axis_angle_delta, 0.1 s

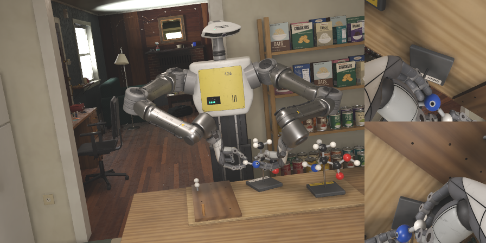R 531 92 135, -21 90 -38, -5 -40 -92, 10, tips 17 38 132, 27 66 136, 8 62 135, -11 47 60. L 547 159 134, -43 -88 -21, 47 -42 77, 32, tips 15 -27 134, 25 -76 135, 7 -75 134, -11 -44 72. Base. Camera 2174 164 648, -97 -18 -19, -16 98 -12

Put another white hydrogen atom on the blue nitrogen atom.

right position: -0.2 1.0 -0.2; rotation: 0.58 -0.02 0.82 0.2; gripper: 0.0; thumb: 0.2 2.7 -1.1; index: -0.4 -1.7 -0.6; middle: -0.2 -1.6 -0.8; ring: 0.0 0.0 0.0
left position: 0.1 -1.2 0.3; rotation: -0.87 -0.12 0.48 1.6; gripper: 1.8; thumb: 0.0 0.0 0.0; index: 0.0 0.2 0.0; middle: -0.1 2.1 -0.6; ring: 0.0 0.0 0.0
base: 0.0 0.0 0.0
